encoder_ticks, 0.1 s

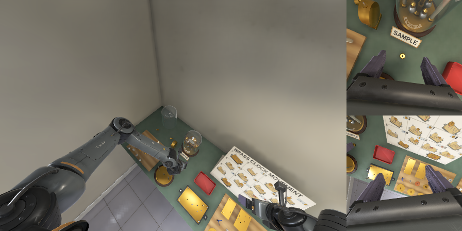R joints 88 62 -101 129 -70 -19 -46, 404 -249 347, 24 9 -97, 35 -94 0, 94. L joints 58 27 -114 90 -32 -52 -38, 445 126 87, 47 4 -88, 9 -100 0, 82. Torso joints 743. Base. Camera 221 40 966, 49 32 -81, 55 -84 0
3055,2757,897,3521,1255,1831,1520,94,2711,2355,755,3075,1687,1455,1616,82,743,0,0,2048

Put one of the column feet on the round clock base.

3055,2757,897,3520,1255,1831,1520,94,2691,2325,718,3004,1758,1487,1581,42,743,0,0,2048
